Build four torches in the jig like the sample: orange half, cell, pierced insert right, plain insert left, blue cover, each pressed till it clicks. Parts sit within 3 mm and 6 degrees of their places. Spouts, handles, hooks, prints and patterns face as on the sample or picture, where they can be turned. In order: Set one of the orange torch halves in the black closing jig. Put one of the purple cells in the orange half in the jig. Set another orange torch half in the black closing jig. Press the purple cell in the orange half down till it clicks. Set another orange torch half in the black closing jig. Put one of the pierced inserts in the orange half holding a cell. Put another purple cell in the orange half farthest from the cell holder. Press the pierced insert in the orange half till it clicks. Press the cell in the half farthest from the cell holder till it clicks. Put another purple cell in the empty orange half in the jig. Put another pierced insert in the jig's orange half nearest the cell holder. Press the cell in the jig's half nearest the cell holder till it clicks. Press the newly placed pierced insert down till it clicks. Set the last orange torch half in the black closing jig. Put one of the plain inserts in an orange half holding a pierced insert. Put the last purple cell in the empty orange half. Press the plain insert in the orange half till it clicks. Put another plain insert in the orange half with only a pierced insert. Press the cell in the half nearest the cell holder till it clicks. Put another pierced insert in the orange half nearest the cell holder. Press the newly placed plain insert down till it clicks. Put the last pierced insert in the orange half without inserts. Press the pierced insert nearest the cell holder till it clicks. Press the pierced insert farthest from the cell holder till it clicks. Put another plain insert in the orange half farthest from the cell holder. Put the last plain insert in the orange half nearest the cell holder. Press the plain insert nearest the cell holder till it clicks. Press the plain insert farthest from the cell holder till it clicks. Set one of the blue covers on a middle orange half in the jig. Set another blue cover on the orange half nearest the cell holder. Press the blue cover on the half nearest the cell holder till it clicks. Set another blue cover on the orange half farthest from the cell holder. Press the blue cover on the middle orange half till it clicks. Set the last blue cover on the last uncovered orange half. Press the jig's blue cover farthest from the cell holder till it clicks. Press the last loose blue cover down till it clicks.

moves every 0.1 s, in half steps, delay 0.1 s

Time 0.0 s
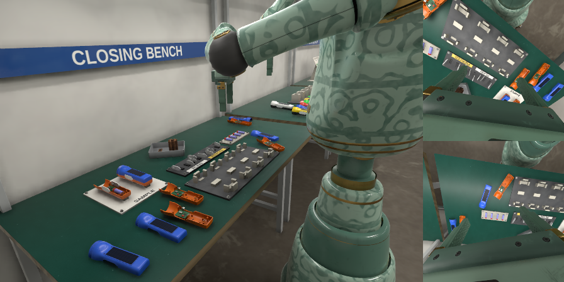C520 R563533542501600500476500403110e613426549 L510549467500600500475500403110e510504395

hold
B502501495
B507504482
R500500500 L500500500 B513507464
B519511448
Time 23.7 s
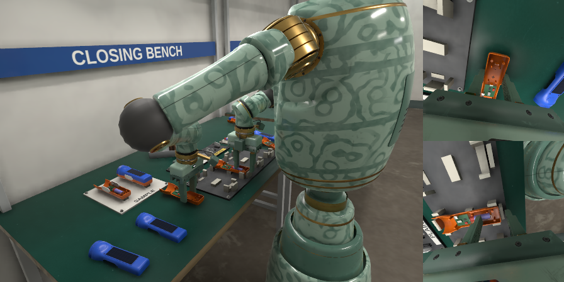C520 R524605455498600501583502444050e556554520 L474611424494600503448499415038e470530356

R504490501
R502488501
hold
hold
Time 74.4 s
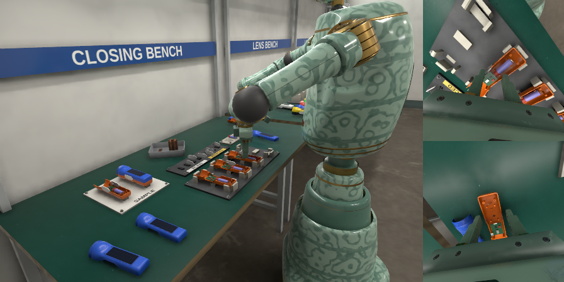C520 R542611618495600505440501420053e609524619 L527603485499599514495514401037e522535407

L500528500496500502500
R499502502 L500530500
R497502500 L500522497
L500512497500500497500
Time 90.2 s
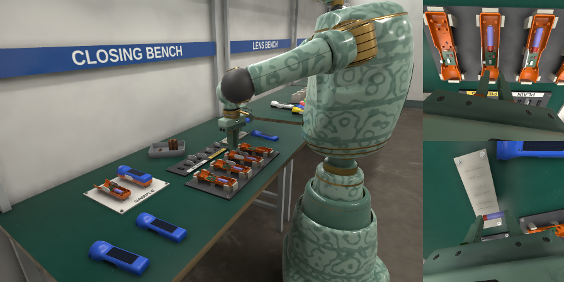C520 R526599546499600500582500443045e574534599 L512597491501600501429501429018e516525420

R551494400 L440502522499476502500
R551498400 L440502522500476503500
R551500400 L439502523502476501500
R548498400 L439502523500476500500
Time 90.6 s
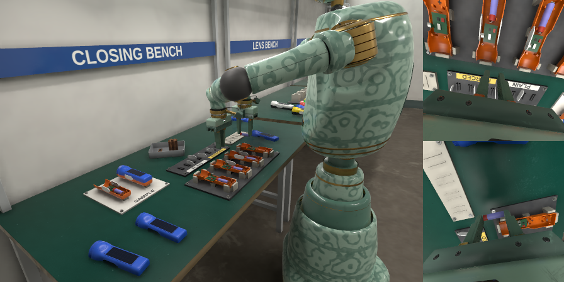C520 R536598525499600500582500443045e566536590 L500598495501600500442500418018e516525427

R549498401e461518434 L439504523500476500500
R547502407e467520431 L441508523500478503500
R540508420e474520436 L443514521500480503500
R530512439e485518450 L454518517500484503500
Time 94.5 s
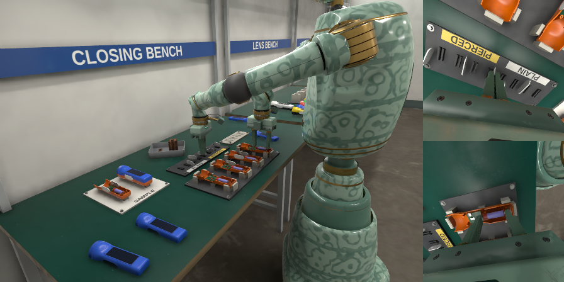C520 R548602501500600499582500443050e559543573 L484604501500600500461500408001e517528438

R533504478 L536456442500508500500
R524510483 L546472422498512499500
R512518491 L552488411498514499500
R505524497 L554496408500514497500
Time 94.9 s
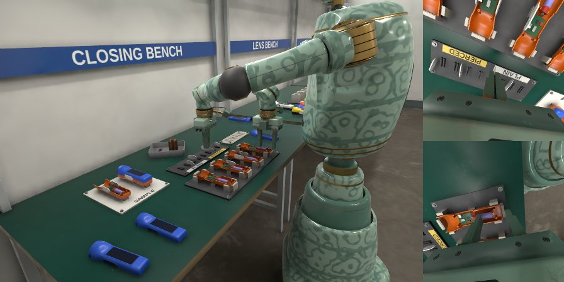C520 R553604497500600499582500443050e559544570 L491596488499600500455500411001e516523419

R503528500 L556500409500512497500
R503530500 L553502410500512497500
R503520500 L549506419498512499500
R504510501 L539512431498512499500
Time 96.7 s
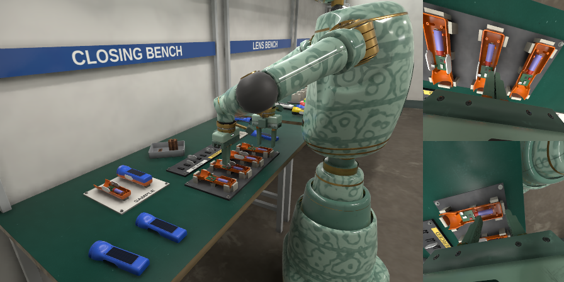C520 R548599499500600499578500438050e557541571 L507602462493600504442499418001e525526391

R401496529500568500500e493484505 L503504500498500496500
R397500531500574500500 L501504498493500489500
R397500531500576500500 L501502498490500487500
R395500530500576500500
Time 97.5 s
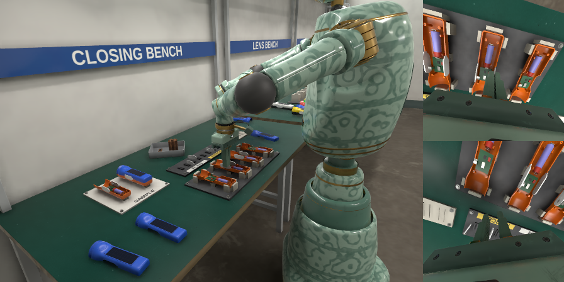C520 R506599511501600500488500401018e551534565 L507603462498600500442499418001e523526394

R427516522499560502500
R455520513500544503500
R478520506502528501500
R494514501
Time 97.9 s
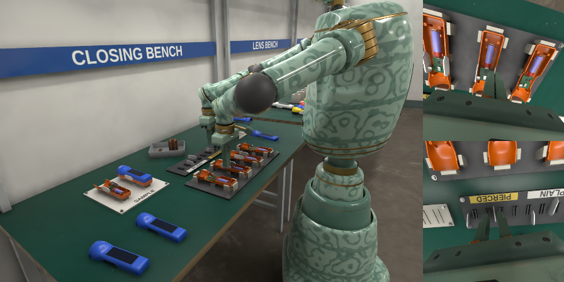C520 R493603515501600500451500413018e550534558 L507603462498600500442499418001e523526395

hold
hold
hold
hold
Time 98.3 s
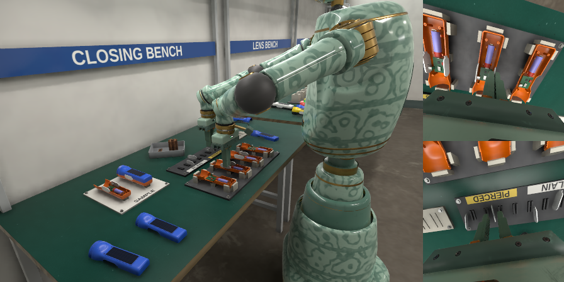C520 R493604515500600500449500414018e550534558 L507603462498600500442499418001e523526394

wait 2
R500508500
R499518502 L500498497498500499510
R500522503 L500500497498500499507
R502520501 L500500500500500500500
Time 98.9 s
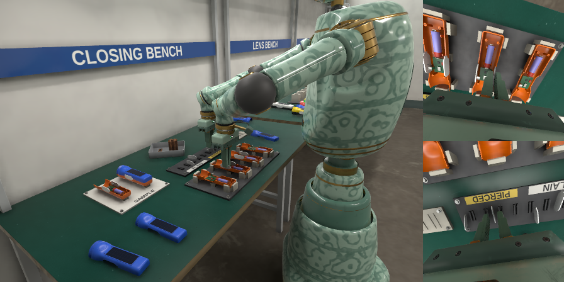C520 R493606515501600500449500414018e550536556 L507603461499600499442499418011e523526395

R500514500500500503500
R501508498
hold
R500500500500500500482 L500498500
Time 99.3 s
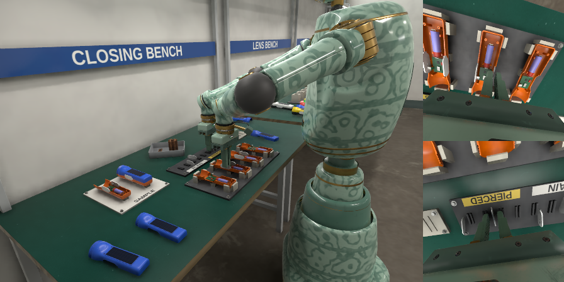C520 R493609515500600500449500414018e551537556 L507603462498600500442499418006e523526395

L500490500
L502482501500502500525
L505482507500512500500
L505488514501524498500
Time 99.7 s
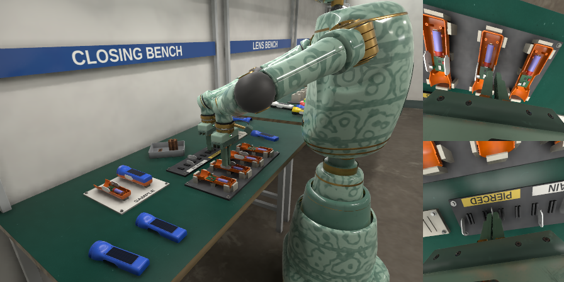C520 R493609515500600500449500414001e550537556 L507601462499600500441499419030e523525394

L507498521500534497500
L507508523500536497500
R502500501 L508508516500524497500
L503502505501510498500
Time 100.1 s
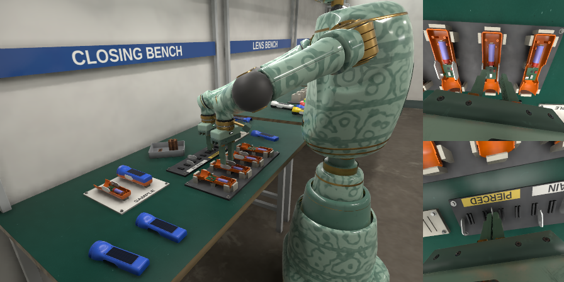C520 R493609515500600500449500414001e550537556 L508601466500600500424500434031e522526398

hold
hold
hold
R501484498 L500504500
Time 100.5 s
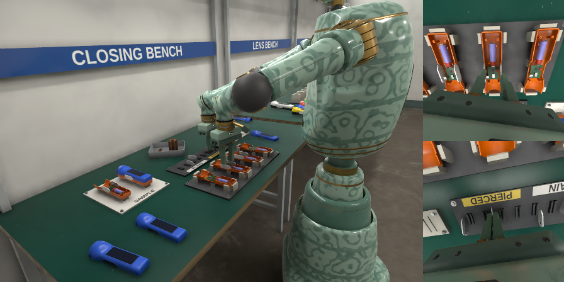C520 R493609515500600500449500414001e551537556 L508601466501600500423501436031e522526398

R504466498 L500506500502500501500
R521452499 L502508501
R545448497500502500500 L503510500503500500500
R575460495500504500500 L503516500
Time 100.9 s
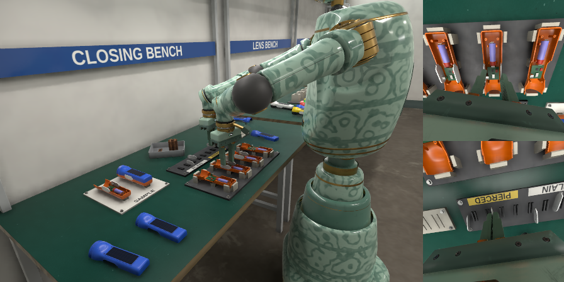C520 R497601515499600500448500414001e551534563 L508602466500600502423501436031e522527397

R599478494501504498500 L501522498502500497500
R611492491500504497500 L503528500502500497500
R614496490500504497500 L503532500502500497500
R614498490500506497500 L504522498500500497500
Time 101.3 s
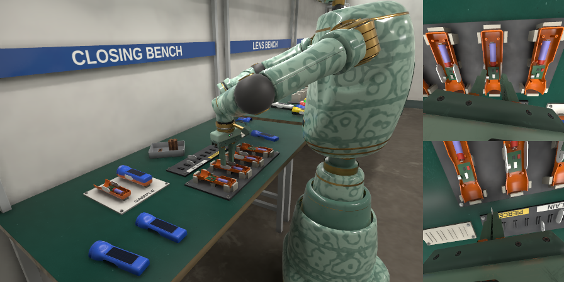C520 R519597513498600500446499416001e555534575 L508602466501600503423502436031e523527397

R610500492 L502512497497500500500
R597504492501504498500 L502502497497500500500
R582508493501504498500 L503496500497500500500
R553514494 L503494500
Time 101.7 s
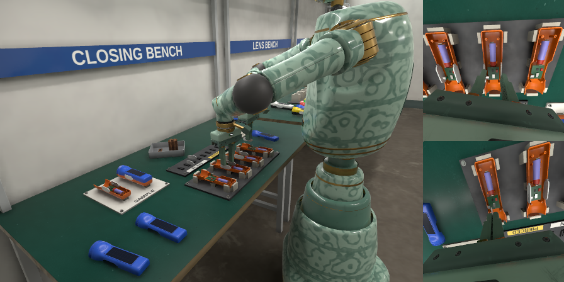C520 R539598511498600500443499418001e558535581 L508602466500600501423501436031e522527397

R527518498500502497500
R510512500
R503504500
hold
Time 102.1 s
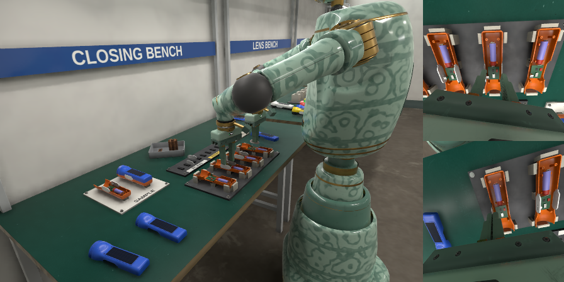C520 R543601511500600500443500418001e559536581 L508602466500600501423501436031e522527397

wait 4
R500508503505500507500 L496486502
R500516503507500513500 L490474510
R502516501509500515500e501516488 L471474528500494500500
R501510498509500512500 L451484543500488500487
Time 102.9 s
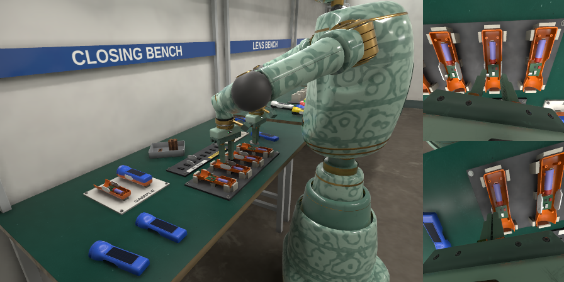C520 R542603511494600504443499418001e559538579 L507598467500600501423501436031e521525400

R501508498503500505500 L437494555499482502500
R501506498497500498500 L432500561499478502500
R501504498493500489500 L429502564499476502500
R501502498491500485500 L429502564500474500500
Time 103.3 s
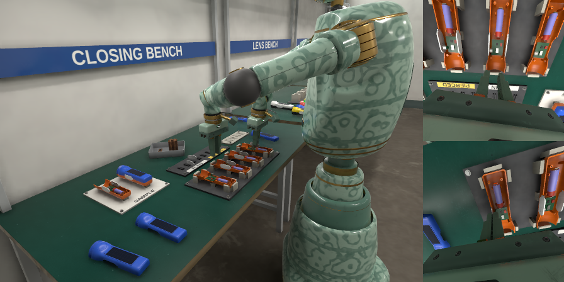C520 R543604511492600505442499418001e560539579 L494598479501600500433500426018e517525415

L428504563500474503500
R501500498 L431506563500474503500
L436512556500476503500
L446518549500478503500
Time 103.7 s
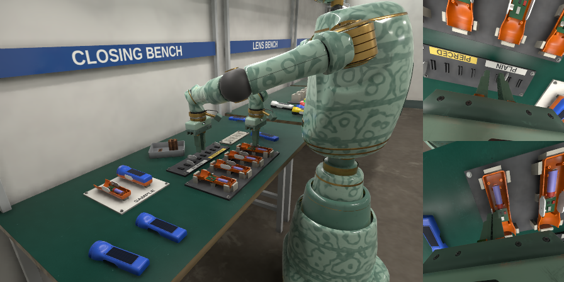C520 R543604511498600501442500418001e560539580 L479599492501600500448500415018e516526435

L465522531500484503500
L483520515500492503500
L495514503500496503500
hold
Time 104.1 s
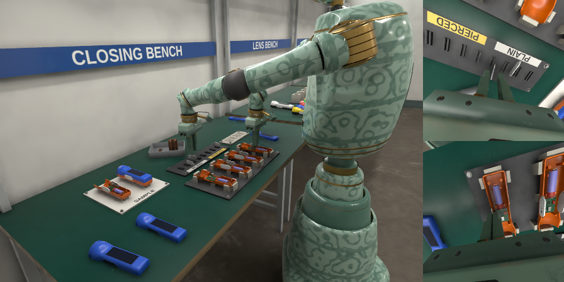C520 R543605511498600501442500418001e560539580 L473603497500600500456500410018e519529445

L500500500500500500500
hold
hold
hold
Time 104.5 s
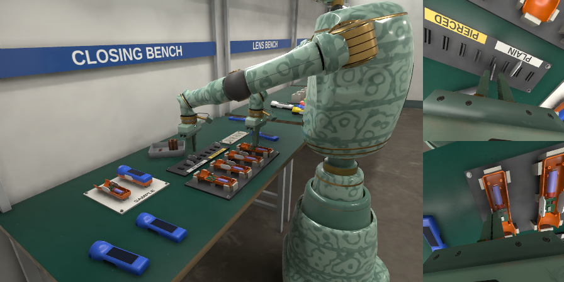C520 R543605511498600501442500418001e560539580 L473603497500600500456500410018e519529445

hold
R500500500498500499510 L503508500
R500500500498500499507 L503518500500502500500
R500500500500500500500 L503522500
L502520501
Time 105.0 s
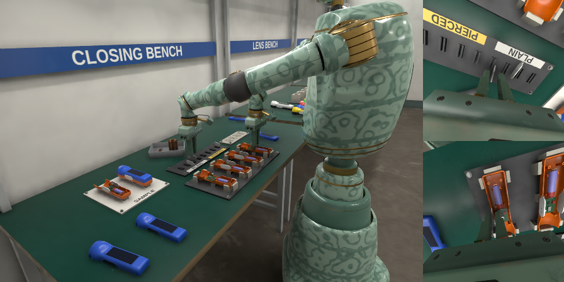C520 R542605511498600501443500418006e561539580 L473606497500600500456500410018e520530446

R501498498 L502514501
R503496500 L502508501
R503490500
R501484498500496500531 L500500500502500501482
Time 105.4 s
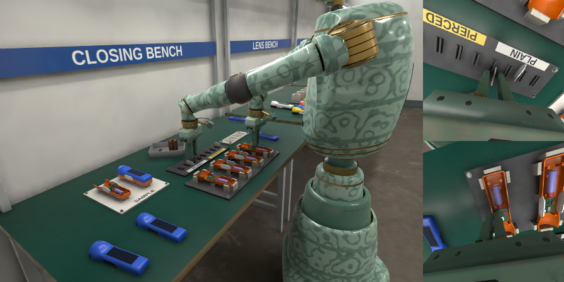C520 R543604511498600501443500418006e560539580 L473608497500600500456500410018e521531447

R501484493507474498500
R501488486512450494500
R502496478516436492500 L501498498
R502504478517436491500
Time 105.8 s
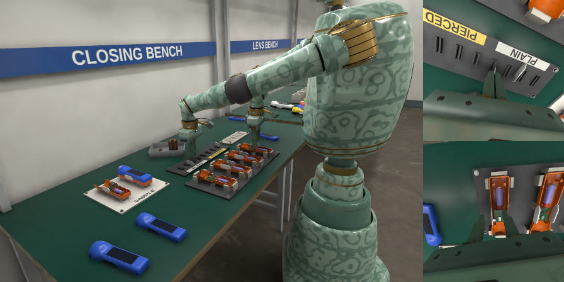C520 R543602508500600508469508405037e556536574 L473608497500600500456500410001e520531447

R502508484513450493500
R502508491508468496500
R501504496504484498500
hold
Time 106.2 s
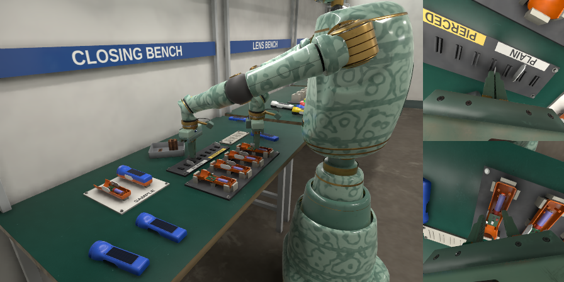C520 R543603506501599515496515401037e553536568 L473608497500600500456500410001e520531446

hold
hold
hold
R500502500500500503500 L500484500
R500504500 L502468497
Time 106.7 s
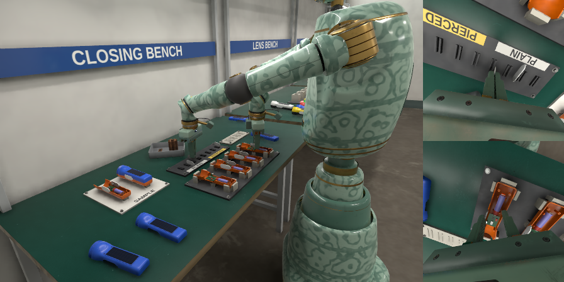C520 R543603506500599515496515401037e553536568 L473607497500600500456500410001e520531446

R503508500 L510452480500502500500e480470451
R502510501499502502500 L522450459500504500500
R502516501 L532462436498506499500
R502522501496500502500e514526508 L539480421498506499500
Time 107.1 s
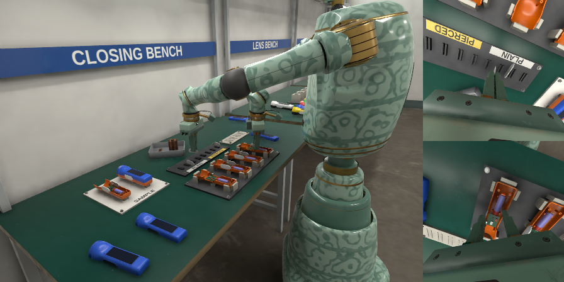C520 R543604506499599515495515401037e554536568 L477598490499600500453500412001e516525431

R502528501496500502500 L542492414500506497500
R500532503496500502500 L543496412500508497500
R502524501498500499500 L543498412500508497500
R502512501501500496500 L543498412498508499500
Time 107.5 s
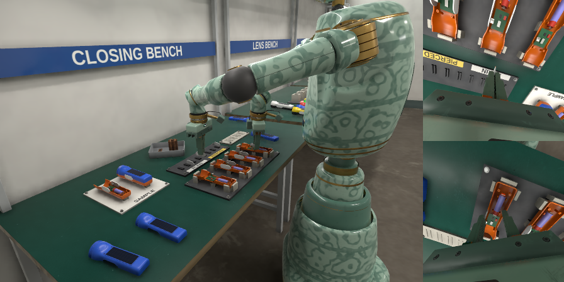C520 R543604506497599515495515401037e554538568 L486596473499600500449500414001e517524410

R503502500 L541498412500508500500
R503496500500500497500 L542498414501506498500
R503494500 L543502419500506497500
R501496498500500500500 L539508431498506499500
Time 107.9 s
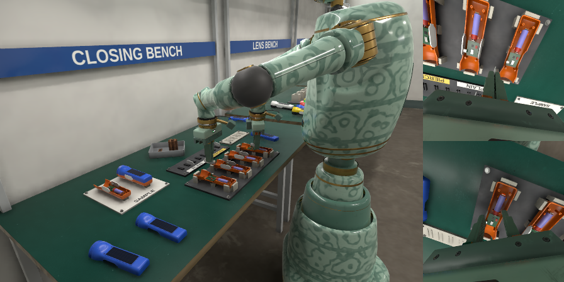C520 R543603506500599516496516401037e553537568 L494596455499600501445500417001e524522391

R500498500 L526514454498504499500
L513518477
L503514492
L501504498500502500500
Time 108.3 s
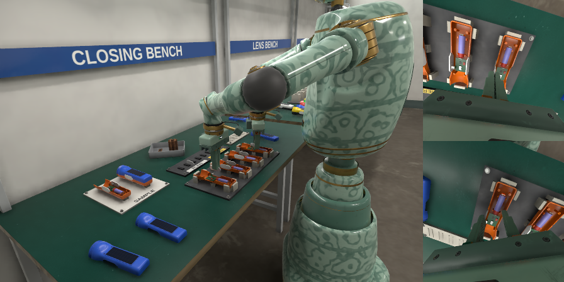C520 R543603506500599516496516401037e553536568 L498600449500600500443500418001e527523386

hold
L501500498500500500500
L500500500
hold
hold
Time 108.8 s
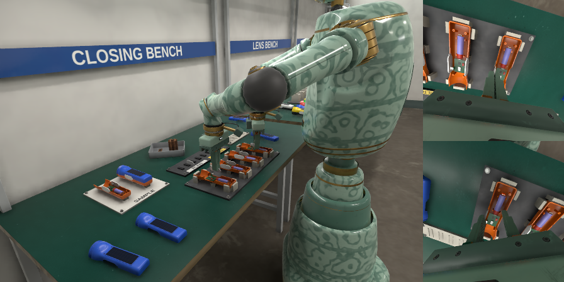C520 R543603506500599516496516401037e553536568 L498600449500600500443500418001e527523386

hold
R500496500 L500508500502500507500
R499490502 L499516502505500514500
R495486503 L500516500507500513500
R492484507 L501510498507500511500
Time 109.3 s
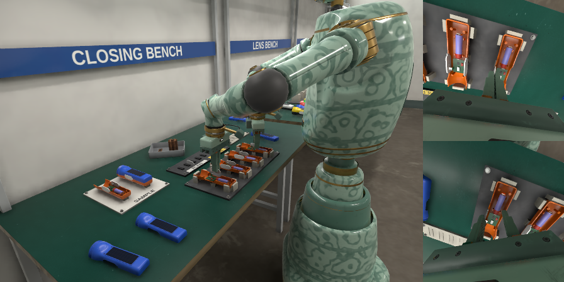C520 R542602506500599516496516401037e553535568 L497602449494600502443498418001e529524384

R492486507 L502506497
R493490505 L502504497497500498500
L501502498493500489500
L500502500490500487500
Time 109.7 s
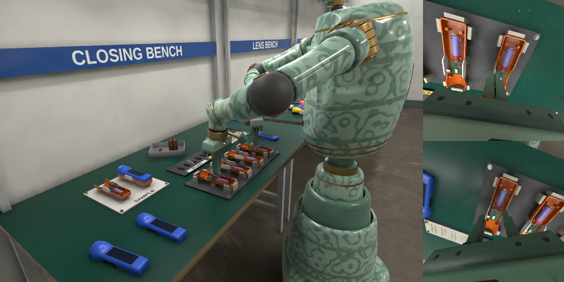C520 R541600507500599516496516401037e552534569 L498603448492600503443498418001e529525384

L501502498493500489500
hold
hold
hold
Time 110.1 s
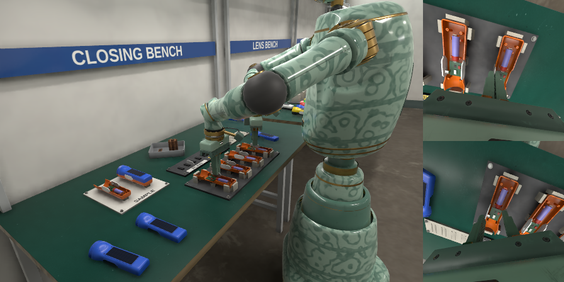C520 R541600507500599516496516401037e552534569 L498604448498600499443499418001e527525386

hold
L500498500
L500498500500500500510
L498498499500500500507
L500500500
hold
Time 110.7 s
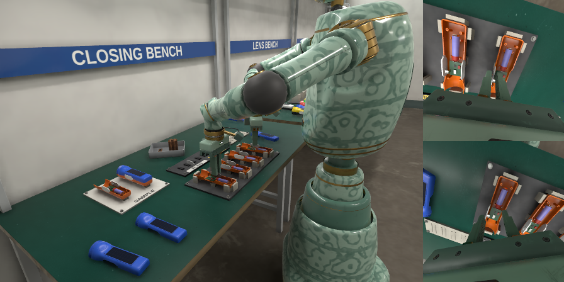C520 R541600507500599516496516401037e552534569 L497603448498600499443499418006e527525386

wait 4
L501498498
L501490498
L501484498502496501531
L501482493507476498500
